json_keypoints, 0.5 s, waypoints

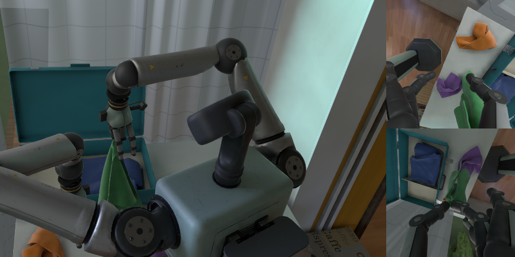R 507 58 486, 14 -4 -99, -99 0 -14, 1, tips 0 -11 144, 23 77 145, 0 8 145, -23 82 144. L 413 245 287, 0 -1 -100, 100 -3 0, 60, tips 0 40 145, 23 -103 129, 0 -38 147, -23 -102 130. Base. Camera -421 541 1320, 61 -53 -59, -57 -81 13
{"right": {"points": [490.5, 62.3, 604.6, 518.0, 57.6, 487.5, 496.9, 57.6, 484.4], "thumb": [0.0, -10.9, 143.9], "index": [23.0, 77.2, 145.0], "middle": [0.0, 8.2, 144.9], "ring": [-23.0, 81.9, 143.8]}, "left": {"points": [413.4, 246.7, 407.2, 453.4, 243.9, 287.2, 373.3, 246.3, 287.2], "thumb": [0.0, 40.3, 145.1], "index": [23.0, -102.8, 128.8], "middle": [0.0, -37.6, 146.5], "ring": [-23.0, -101.6, 130.1]}, "base": [0.0, 0.0, 0.000]}

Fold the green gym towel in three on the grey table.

{"right": {"points": [490.1, 61.8, 652.5, 516.8, 57.4, 535.1, 497.0, 57.1, 532.3], "thumb": [0.0, -0.4, 139.1], "index": [23.0, 76.1, 145.5], "middle": [0.0, -6.4, 137.8], "ring": [-23.0, 81.6, 144.0]}, "left": {"points": [413.1, 246.5, 454.8, 453.5, 243.4, 334.9, 373.0, 246.4, 334.8], "thumb": [0.0, 40.5, 145.2], "index": [23.0, -102.5, 129.0], "middle": [0.0, -38.3, 146.5], "ring": [-23.0, -102.7, 128.8]}, "base": [0.4, 0.0, 0.000]}
